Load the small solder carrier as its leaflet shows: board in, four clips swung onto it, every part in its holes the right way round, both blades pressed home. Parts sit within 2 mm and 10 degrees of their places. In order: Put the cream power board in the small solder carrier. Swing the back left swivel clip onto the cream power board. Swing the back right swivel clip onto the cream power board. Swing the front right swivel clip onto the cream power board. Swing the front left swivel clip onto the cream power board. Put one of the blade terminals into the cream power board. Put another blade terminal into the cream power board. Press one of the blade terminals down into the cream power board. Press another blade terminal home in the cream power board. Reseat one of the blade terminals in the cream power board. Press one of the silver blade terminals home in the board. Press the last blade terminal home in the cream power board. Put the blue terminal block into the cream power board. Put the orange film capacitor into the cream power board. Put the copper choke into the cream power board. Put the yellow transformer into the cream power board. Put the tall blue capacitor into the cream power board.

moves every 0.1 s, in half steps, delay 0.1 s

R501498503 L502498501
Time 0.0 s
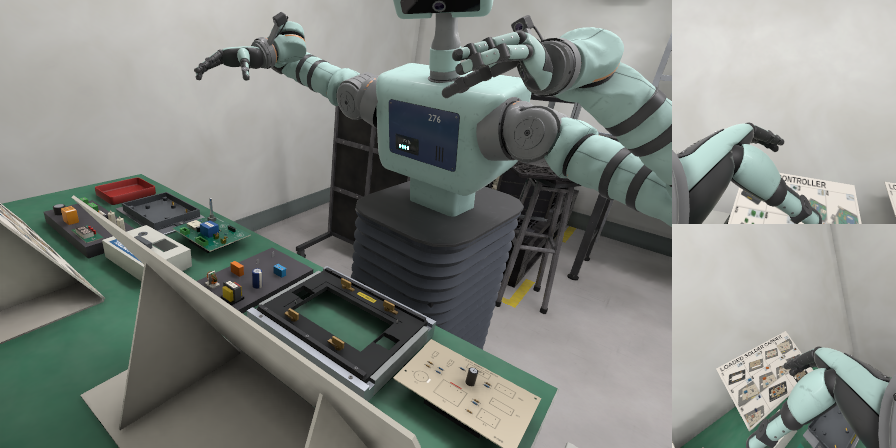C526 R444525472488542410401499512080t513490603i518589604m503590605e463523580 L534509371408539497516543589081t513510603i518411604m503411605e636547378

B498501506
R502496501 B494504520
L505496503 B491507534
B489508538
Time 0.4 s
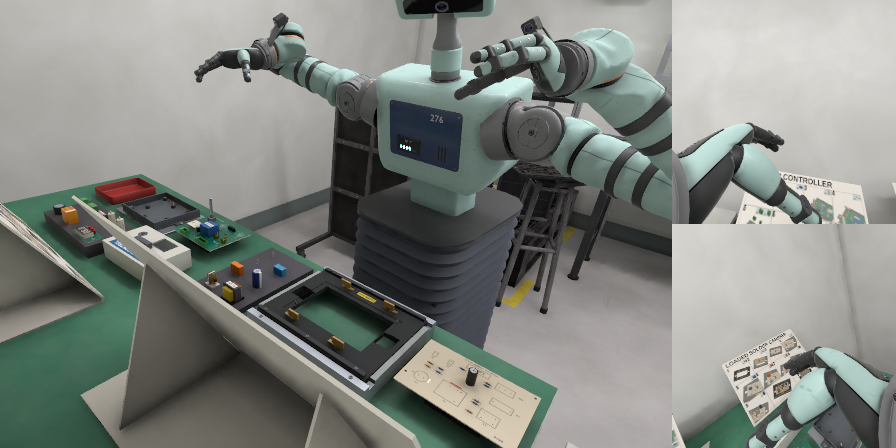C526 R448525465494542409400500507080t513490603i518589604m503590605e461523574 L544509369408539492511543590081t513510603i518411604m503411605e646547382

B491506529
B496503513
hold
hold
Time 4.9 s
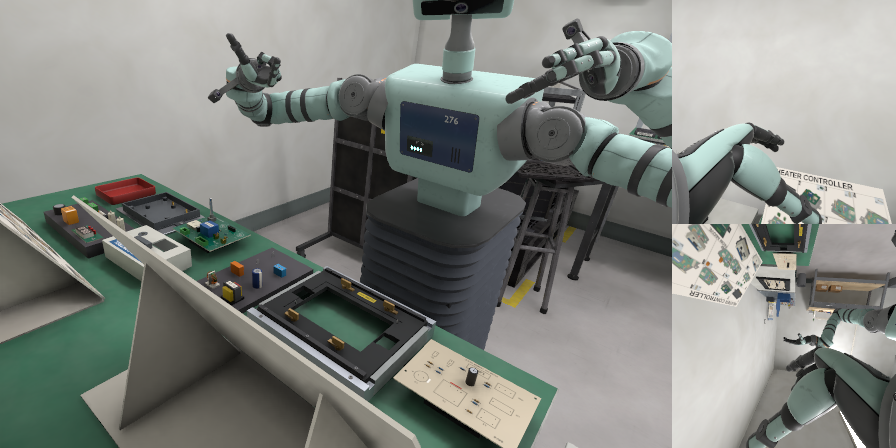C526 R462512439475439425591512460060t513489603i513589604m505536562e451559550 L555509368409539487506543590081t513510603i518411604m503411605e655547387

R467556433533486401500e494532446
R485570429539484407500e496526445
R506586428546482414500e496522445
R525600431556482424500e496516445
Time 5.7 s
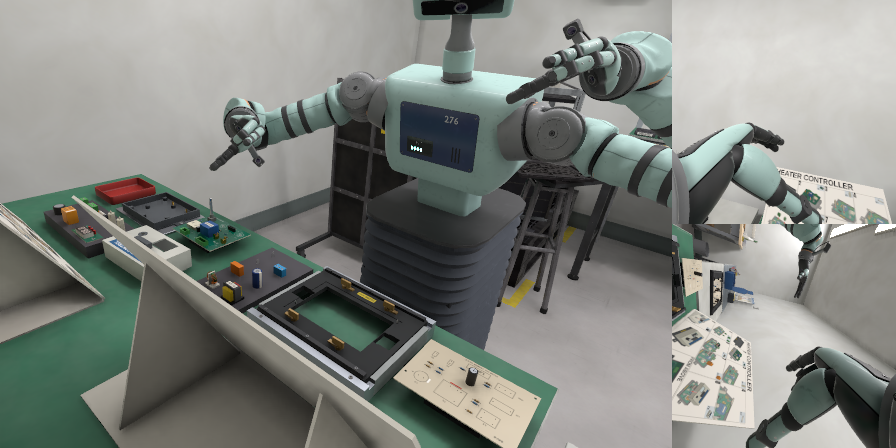C526 R464555411474548416565445448060t513489603i513589604m505536562e450568528 L555509368409539487506543590081t513510603i518411604m503411605e655547387

R523578520557490505500e497494477
R516566525551492508500e498496478
R509554528545492509500e499496481
R506544531540492511500e498496483
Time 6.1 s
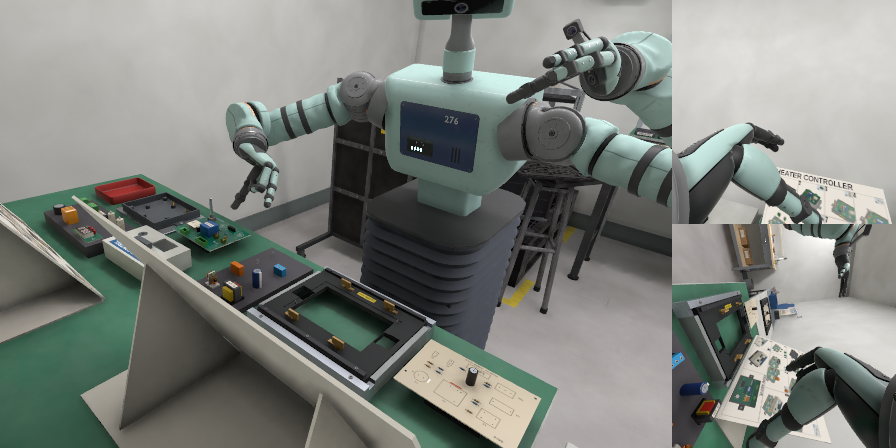C526 R469573416477577441570471435060t513489603i513589604m505536562e450567524 L555509368409539487506543590081t513510603i518411604m503411605e655547387

R504536530533494511500e499496486
R501528526527494508500e498498487
R501520523523494508500e500498488
R501514519518496508500e501498489
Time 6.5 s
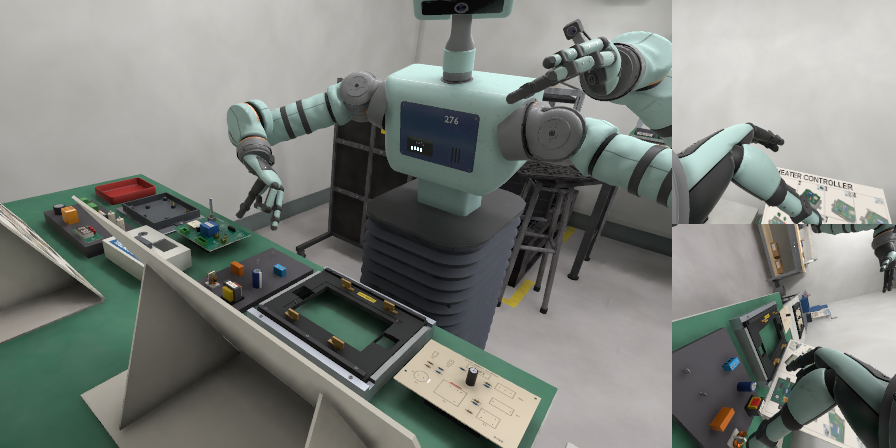C526 R469582423474588460575492434060t513489603i513589604m505536562e449567521 L555509368409539487506543590081t513510603i518411604m503411605e655547387

R499508513513498505500e500498491
R500504509
R500500504502500501500
hold
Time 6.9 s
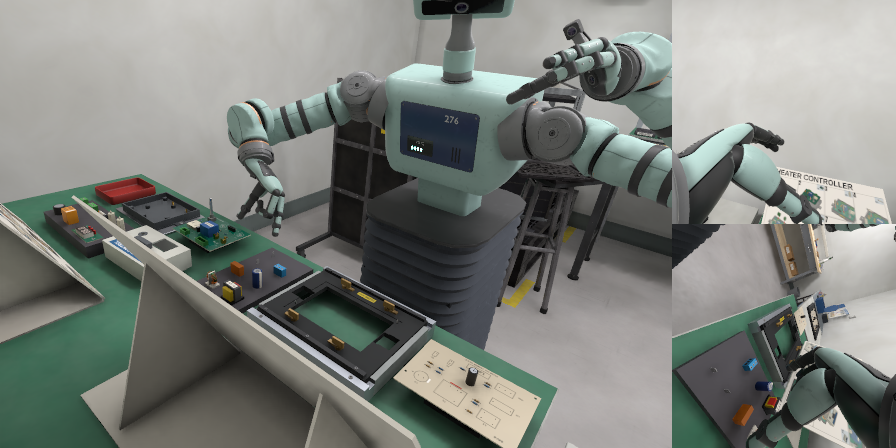C526 R469584425472590466576500435060t513489603i513589604m505536562e449567521 L555509368409539487506543590081t513510603i518411604m503411605e655547387

hold
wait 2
R503496504
R503494504
hold
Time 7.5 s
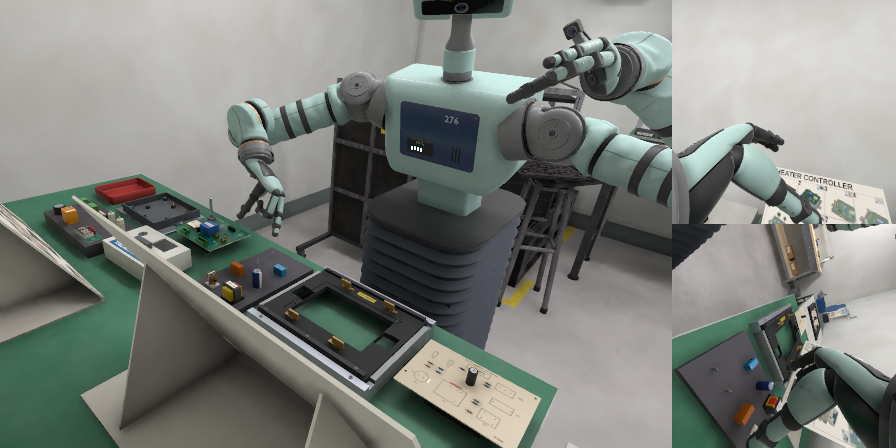C526 R469584425471590466576500435060t513489603i513589604m505536562e449566521 L555509368409539487506543590081t513510603i518411604m503411605e655547387

hold
hold
R501514503t500505501i500491501 L501512498494504494500t500495501i500505501m500505500
R500532504500498500500t500510501i500485501 L500530491487510490500t500490501i500510501m500511500
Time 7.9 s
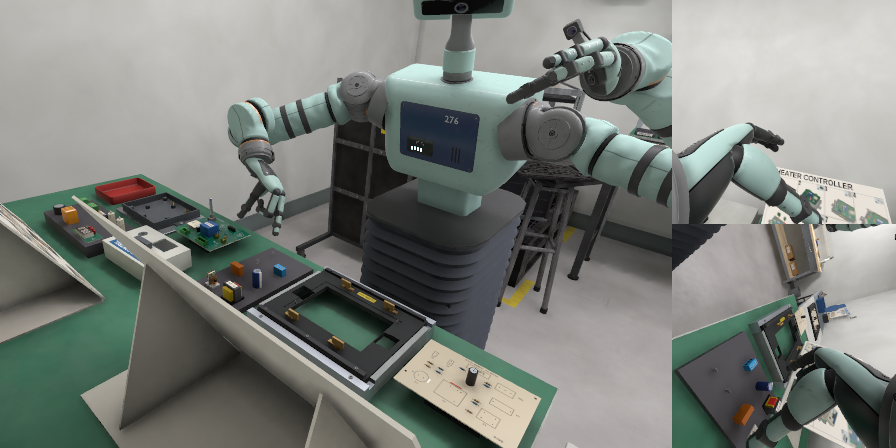C526 R469585425471590466576500435058t513491604i513586605m505536562e450567521 L555511368409541488508545589081t513509604i518413605m503412605e655549387

R500546504t500512501i500485501 L499546486483516486500t500489501i500513501m500512500
R499552502t500513500i500487500 L498560483479522481500t500488500i500511500m500512500
R499546502t500512500i500487500 L497572480474526476500t500489500i500511500m500512500
R501532503t500512500i500488500 L497580477470528472500t500489500i500510500m500512500
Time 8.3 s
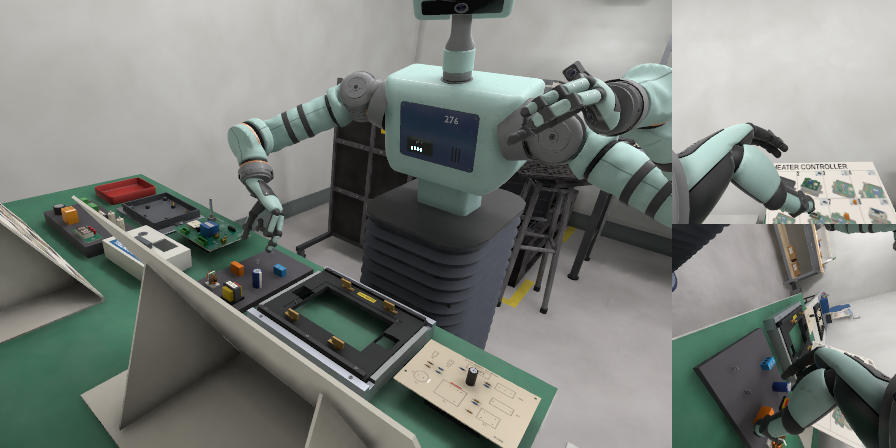C526 R469597425472590466577500436033t513506605i513567605m505536562e453574523 L554525364414551495529556578054t513494605i518428606m503427605e657561391

R501516503t500511500i500488500 L497580477468530471500t500488500i500511500m500512500e513518519
Rt500510500i500489500 L498578478468532471500t500490500i500505500m500505500e508510511
Rt500509500i500495500 L497576480467532470500t500497500i500506500m500505500
Rt500510500i500496500 L496572482466530471500t500497500m500503500
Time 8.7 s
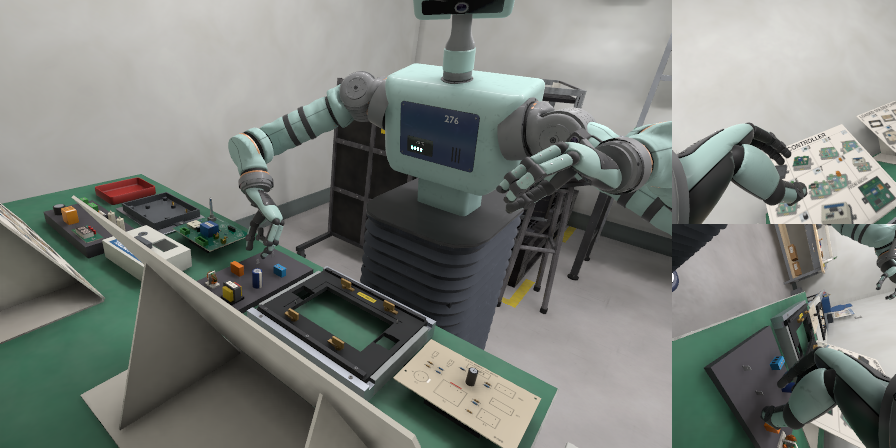C526 R469599426472590466577500436014t513519605i513554605m505536562e453575524 L553544358427568499558563552033t513483605i518438606m503438605e659563394

Rt500503499i501494499 L497570485468530471500t500496499i500505499
Rt501515495i503481493m500500498 L495568488468530471500t501483496i500512497m500506498
Rt500503500i500499500m500501500 L495564488467530470500t500497500i500502500m500501500
Rt501510498i501493498m500500499 L497562489467530470500t500503501i500496501
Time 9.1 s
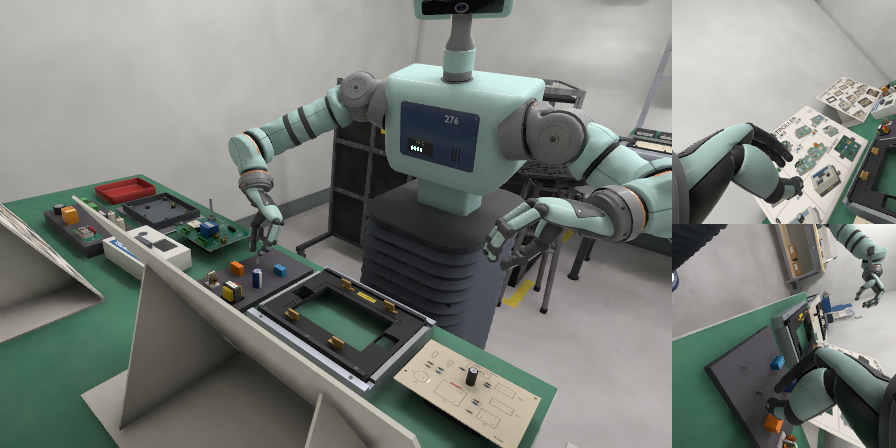C526 R469599426472590466577500436000t513530602i514543602m505536561e453575524 L553560355443582495579557521016t513474603i518447604m503443604e656565392

Rt499495502i498509503m500500501 L498558492467532470500
Rt499497501i499507502 L498556495467530470500
L497554496468530471500
L497552498468530471500
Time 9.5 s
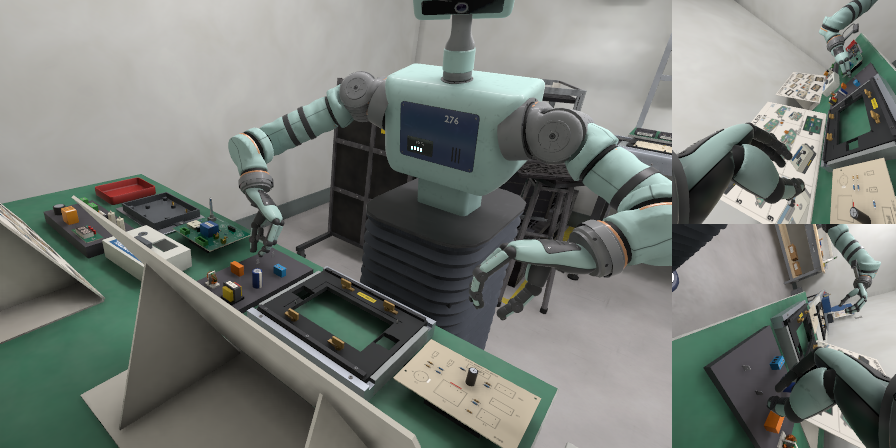C526 R469599426471590466577500436004t513527604i513551605m505537562e453575524 L552575352459590485591539487027t513480605i518441605m503441605e651566389

L497548498468530471500e472504484
L498544499468530471500
L499538502471526474500
L498532503475522479500
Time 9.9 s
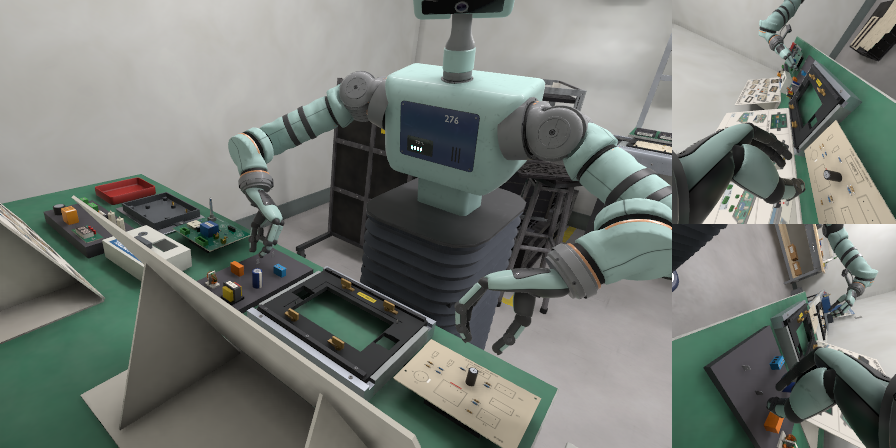C526 R469599425472590466577500436004t512527604i513551605m505537562e453575524 L552585351473592470591513460027t513480605i518441606m503441605e646566386

L500524504482518483500
L501514503486512488500
L501504503492506493500
hold
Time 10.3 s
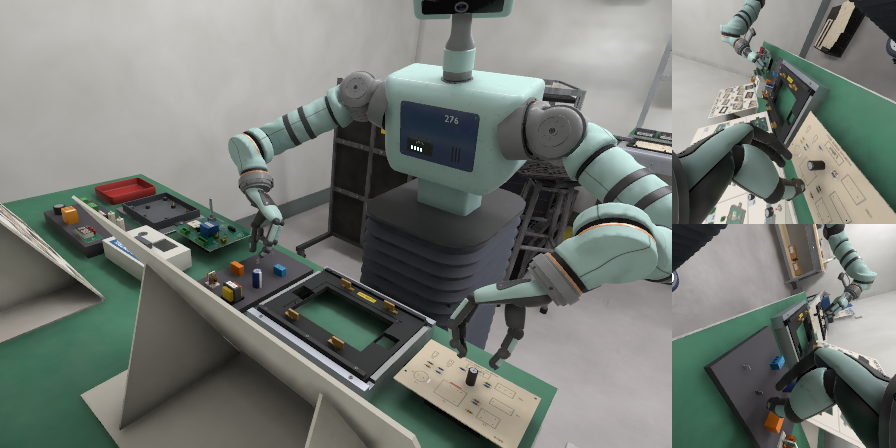C526 R469599426472590466577500436004t512527604i513551605m505537562e453575524 L552590351479590463587500450027t513480605i518441606m503441605e644566385

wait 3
L501496503
L501494503
L501494503
hold
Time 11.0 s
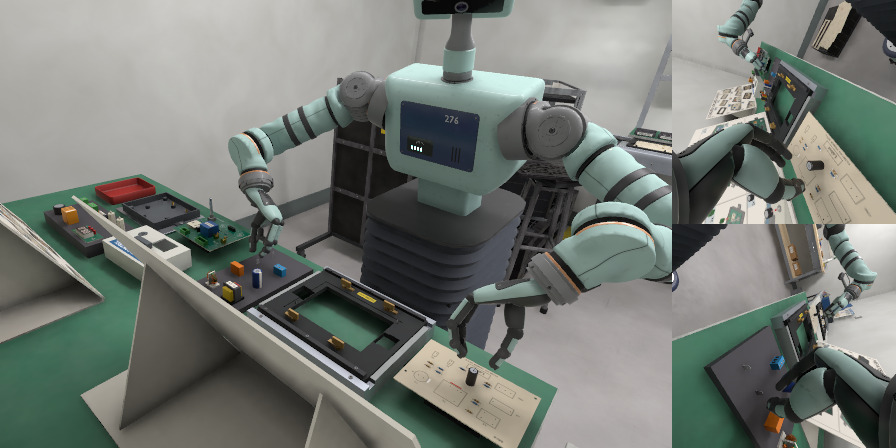C526 R469599426472590466577500436004t512527604i513551605m505537562e453575524 L552589351479590463587500450027t513480605i518441606m503441605e644566385

L501496503
hold
L502504505t500499500i500502500m500501500
L503520511
L504530514
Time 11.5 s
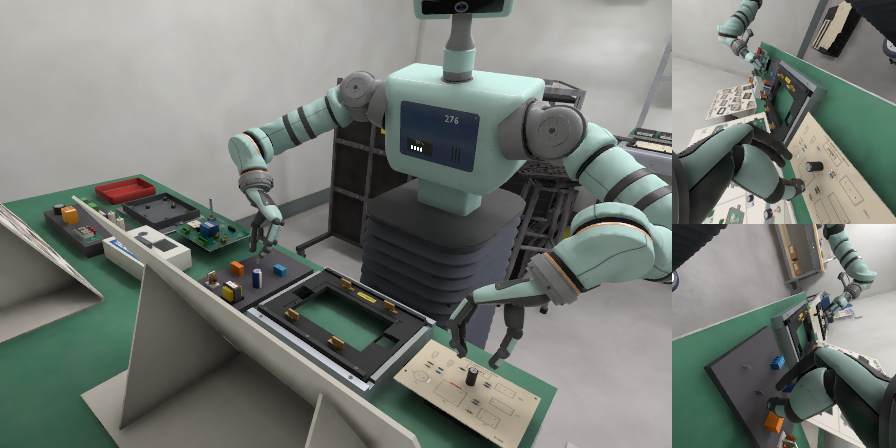C526 R469599426472590466577500436004t512527604i513551605m505537562e453575524 L552592352479590463587500450025t513480605i518442606m503442605e644567386

L502530508
L501524503
L499514502
L501506503
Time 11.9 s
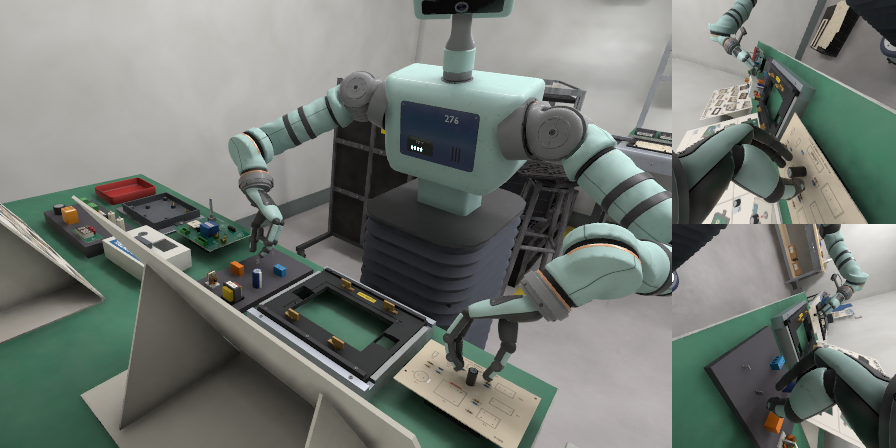C526 R469599426472590466577500436004t512527604i513551605m505537562e453575524 L553598353479590463587500450025t513479605i518442605m503442605e645570388

hold
hold
Lt500498500i500503500m500502500
Lt500495500i500506500m500505500
Lm500505500
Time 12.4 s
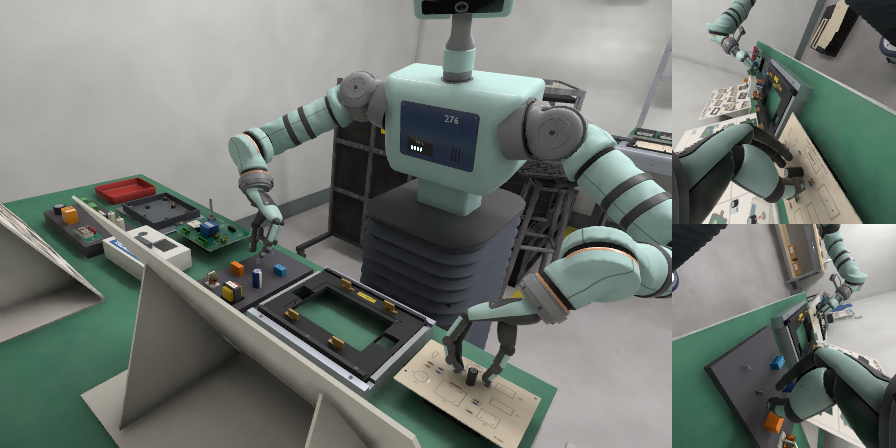C526 R469599426472590466577500436004t512527604i513551605m505537562e453575524 L553598353479590463587500450022t513478605i518444606m503443605e645571388

Lt500495500i500506500m500505500
Lt500495500i500506500m500505500
Lt500495500i500506500m500505500
Lt500495500i500506500m500505500
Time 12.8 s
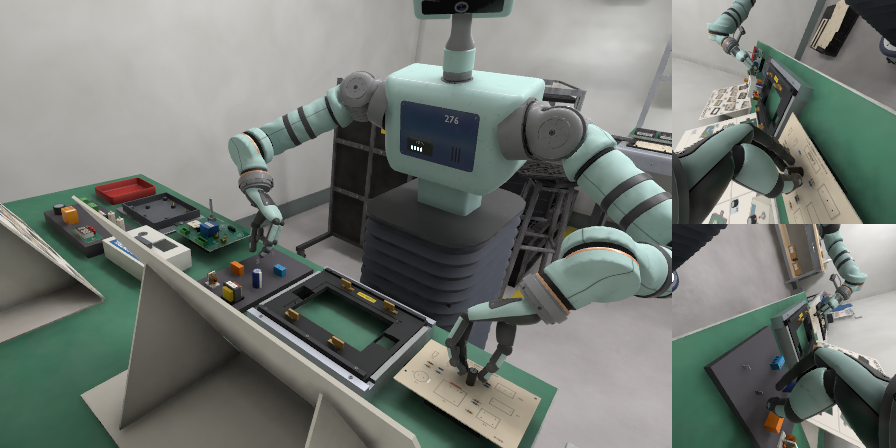C526 R469599426472590466577500436004t512527604i513551605m505537562e453575524 L553598353479590463587500450009t513472605i518451606m503450605e645571388

Lt499500500i500504500m500506500
Lt500496498i500504498m500501499
Lt501491497i499505497m500501498
L500496500t501487496i499505497m500501498
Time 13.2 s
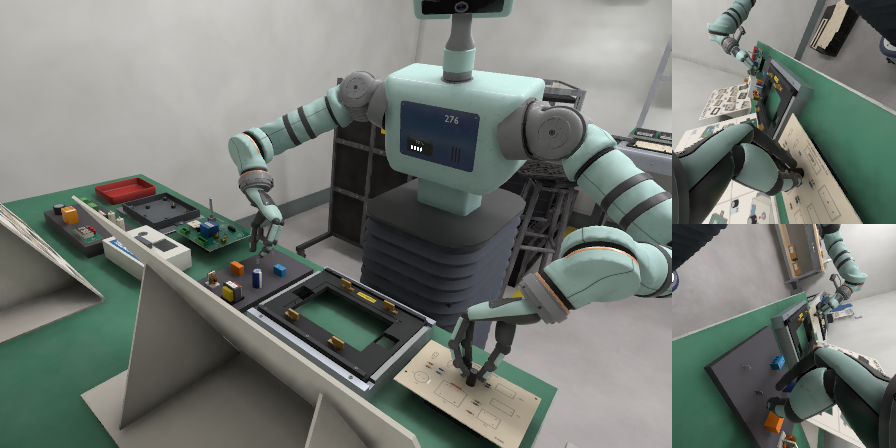C526 R469599426472590466577500436004t512527604i513551605m505537562e453575524 L553598353479590463587500450006t513472605i518455606m503452606e645571388

L499484502m500503498
L497470505500502500500t500493498i500503499m500503499
L484468516t500494498i500504499
L467474530
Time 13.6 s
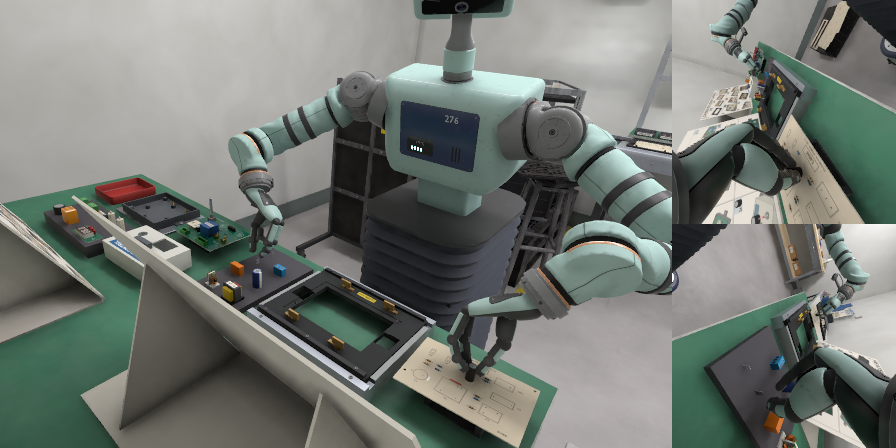C526 R469599425472590466577500436004t512527604i513551605m505537562e453575524 L552594354478590463586500450005t513470604i518454605m503451605e644568386

L451480542m501504498
L442484550e454512483
L434486557e445518483
L429488561502500501500e436516483
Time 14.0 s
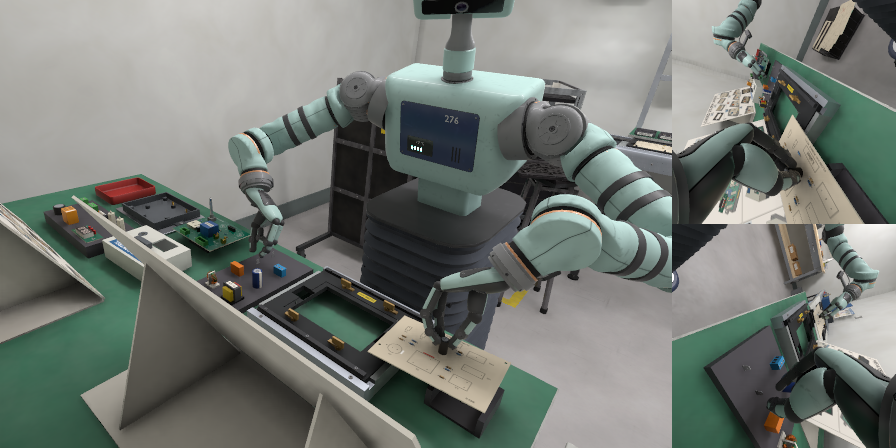C526 R469599426472590466577500436004t512527604i513551605m505537562e453575524 L540591363479590463586500450005t513470604i518455605m504451605e635570383

L428490563t501492497e433514485
L429494561t501491497i499505498m500504498e428516489
L433496559e430516495
L440498554e434516499
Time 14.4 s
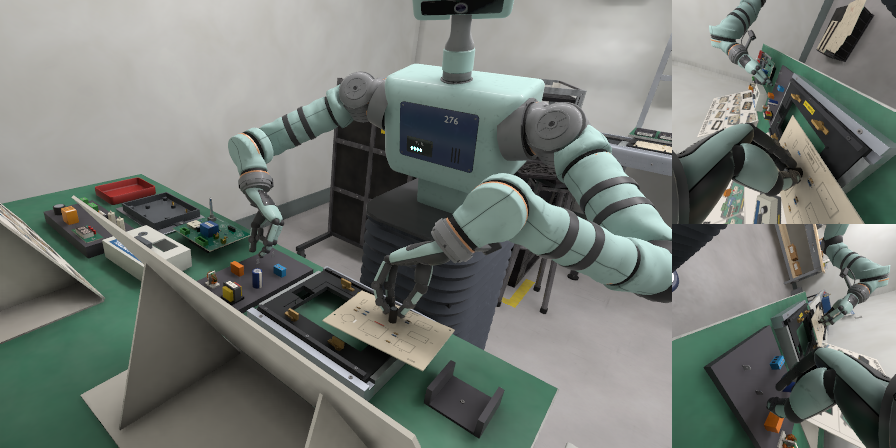C526 R469599426472590466577500436004t512527604i513551605m505537562e453575524 L524590377479591463587500450004t513470604i517455605m504451605e619573380

L449502545i500505498
L459506537
L472508526
L484512516t500492498i500503499
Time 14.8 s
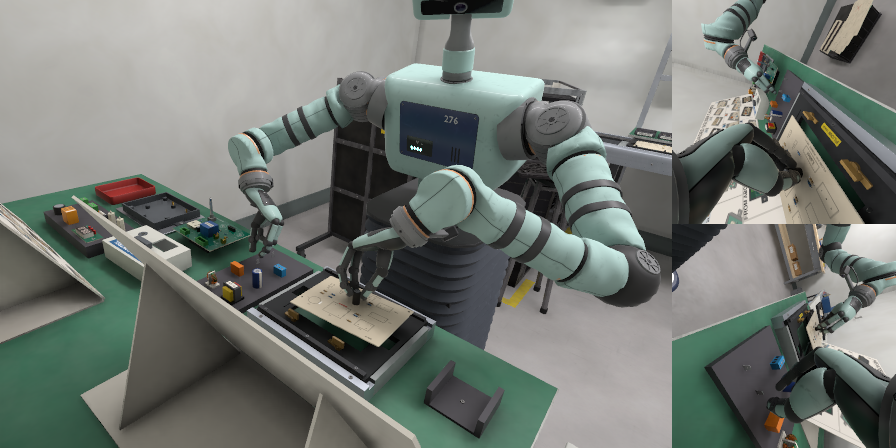C526 R469599426472590466577500436004t512527604i513551605m505537562e453575524 L513592386479591463586500450004t513470604i518455605m503451605e609575381

L495508509t500494498i500502499
hold
hold
hold
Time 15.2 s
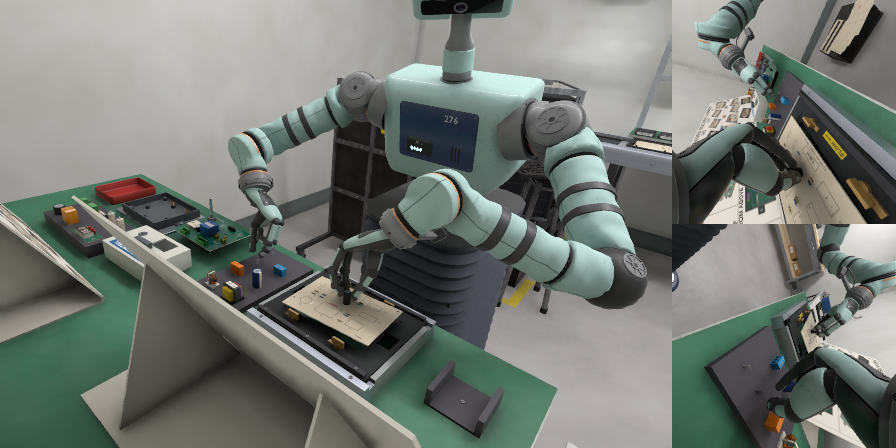C526 R469599426472590466577500436004t512527604i513551605m505537562e453575524 L512593387479591463586500450005t513470604i518455605m503451605e609577382

L502498501
L503498499
Lt501493498i499503499
hold
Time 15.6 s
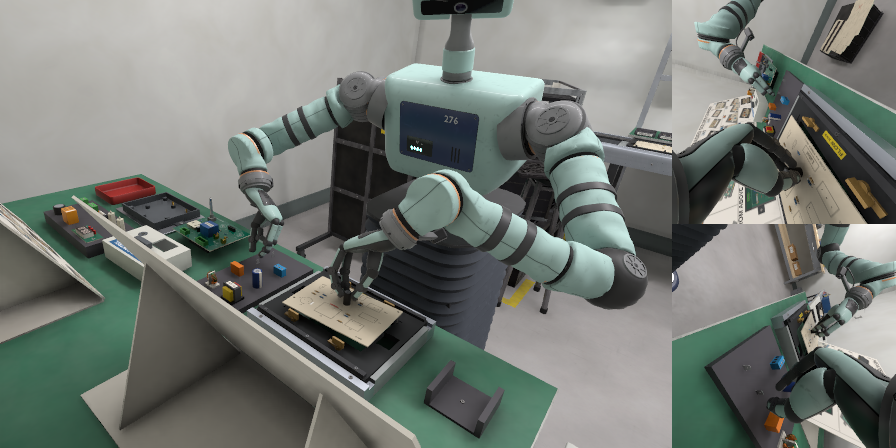C526 R469599426472590466577500436004t512527604i513551605m505537562e453575524 L512594387478591463586500450005t513470604i518455605m503451605e609577382

hold
L503500502504508500500i500504499
L505502503507516499500
L503502502504512500500
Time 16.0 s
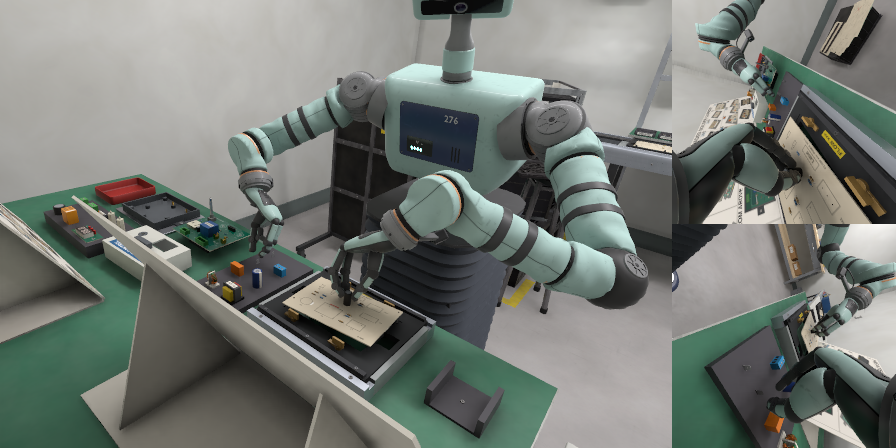C526 R469599426472590466577500436004t512527604i513551605m505537562e453575524 L512594387477591466584501446004t514470604i518455605m503451605e610576382

L502502501
hold
hold
hold
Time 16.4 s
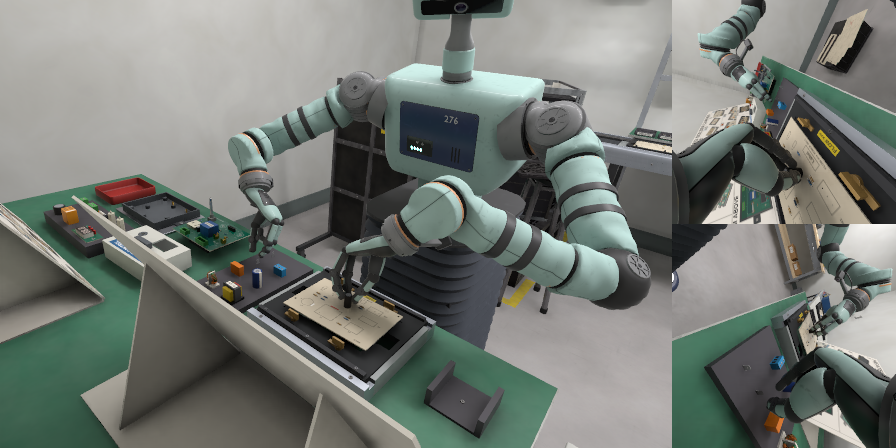C526 R469599426472590466577500436004t512527604i513551605m505537562e453575524 L513595387476592468582502443004t514470604i518455605m503451605e610577382

L502498501504504497500
L502500501505508496500
L502502501504506497500
L502502501t499494498i499502499
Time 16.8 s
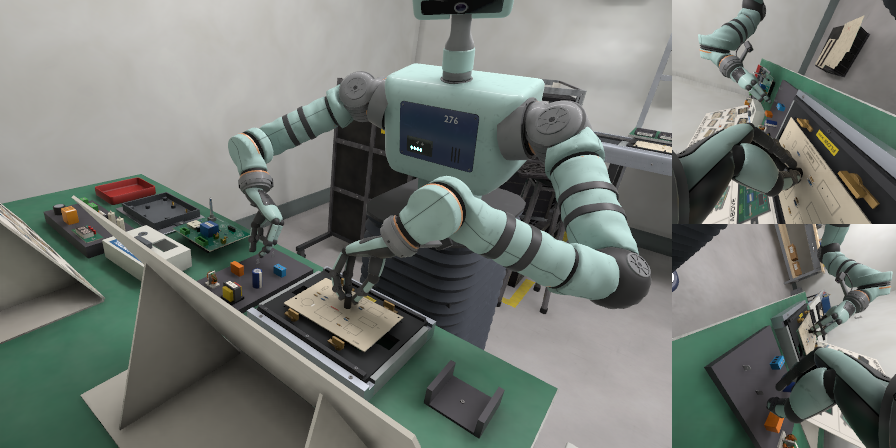C526 R469599426472590466577500436004t512527604i513551605m505537562e453575524 L513596387477593471580502440004t514470604i518455605m503451605e609576381

L502502501
L501502503
L501504503
L502504501
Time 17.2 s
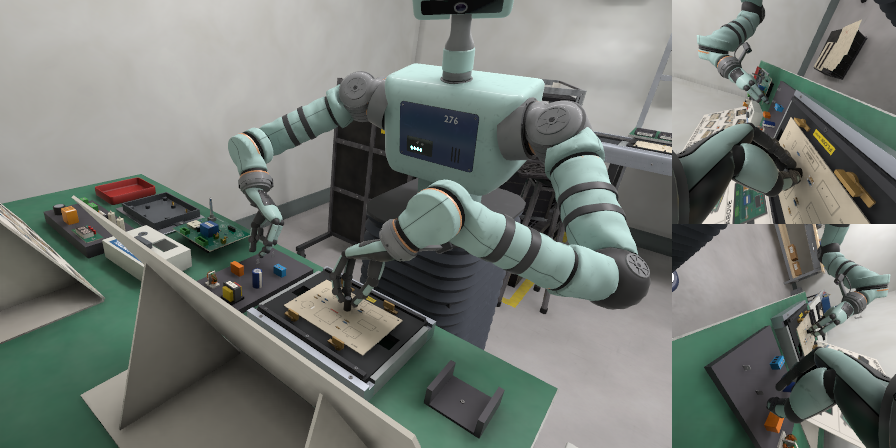C526 R469599426472590466577500436004t512527604i513551605m505537562e453575524 L513597387477593472580502440005t513470604i517455605m503451605e609577382

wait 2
L502498501t500495499m500503499
L502500501t500498500i500501500m500501500
L502498501t500501500i500499500m500499500
L502496501t500501500i500498500m500499500
Lt500502500i500498500m500498500
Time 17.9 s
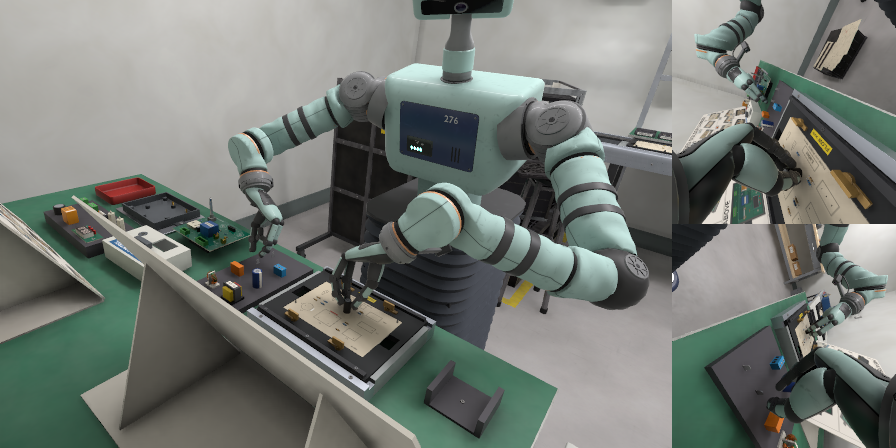C526 R469599426472590466577500436004t512527604i513551605m505537562e453575524 L513598387477593472580502440007t513472604i517454605m503450605e610577382

L502492501t500503500i500497500m500498500
L501484503t500506500i500492500m500494500
L499478502501498503500t500511500i500486500m500489500
L499474497505486507500t500515500i500483500m500485500
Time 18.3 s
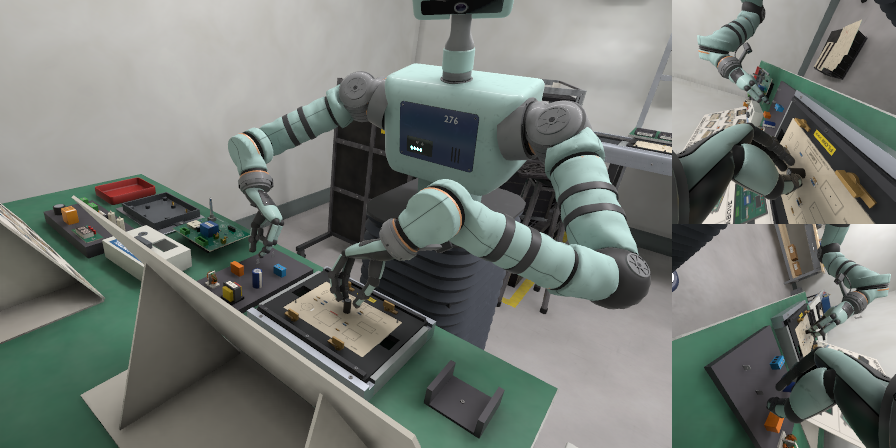C526 R469599426472590466577500436004t512527604i513551605m505537562e453575524 L512595387476593472580503441021t513478604i517445605m503443605e609576381

L498472492509476512500t500516500i500483500m500485500
L492476482510472515500t500510500
L486484472510472515500e498522512
L480490461510474515500t500502500
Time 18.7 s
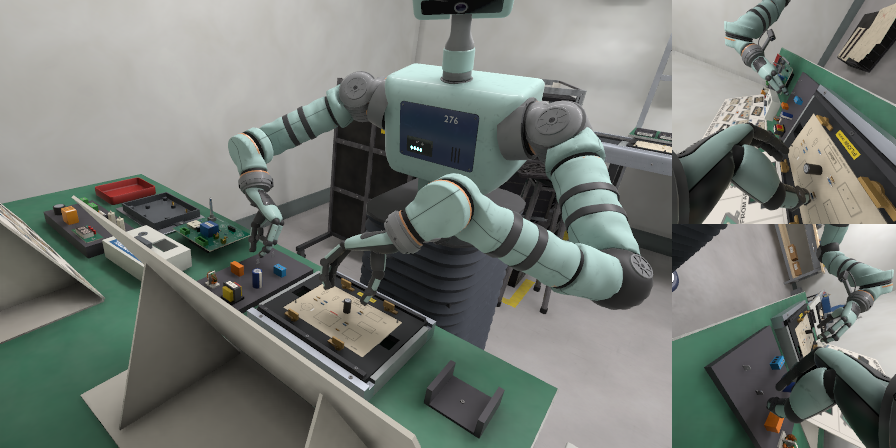C526 R469599426472590466577500436004t512527604i513551605m505537562e453575524 L510591383472593474590515459050t513492605i517429605m503429605e610578383

L476492457509474517500
L474494453509474517500
L473498450510472515500
L475502451508472514500
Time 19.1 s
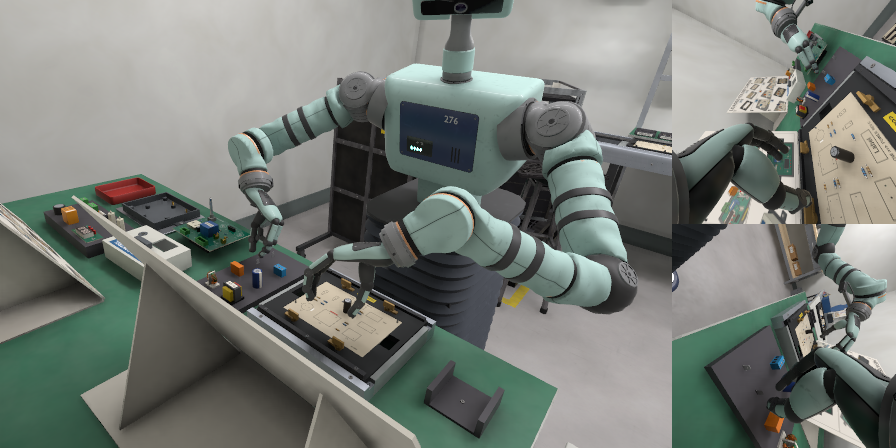C526 R469599426472590466577500436004t512527604i513551605m505537562e453575524 L504590372467591476594528479052t513493605i517429605m503429605e607582385

L475504454507474516500
L479506460509474517500
L483510470508474514500
L490514485504484509500
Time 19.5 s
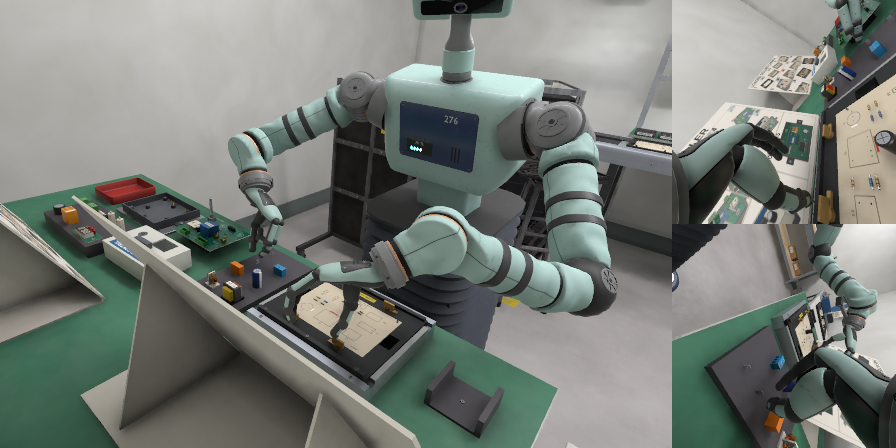C526 R469599426472590466577500436004t512527604i513551605m505537562e453575524 L498592363462589476592539501052t513493605i517429605m503429605e603586389

L499518502
L504514518
L506504526
L512500523
